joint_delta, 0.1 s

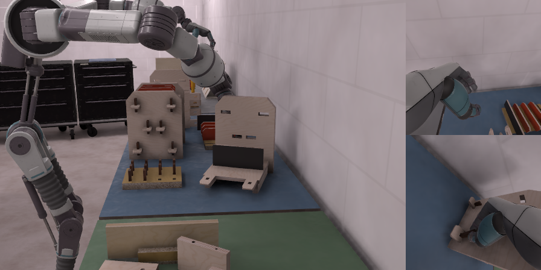R joints 104 40 -122 87 60 -85 83, 708 -385 101, -42 -33 -85, 76 -63 -14, 0, tips 22 46 153, 24 69 155, 9 56 79. L joints 128 60 -122 85 117 -38 22, 812 356 415, -1 -47 -88, -100 2 -1, 42, tips 21 -27 153, 34 -89 154, 9 -89 154. Torso joints 543. Base. Camera 170 -1879 565, 26 93 -26, 96 -27 -1

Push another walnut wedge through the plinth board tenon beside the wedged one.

R499499500497496502502500t503518494i503483493m500499501 L500500500500500500500501t500500500i500500500m500500501 B500500500
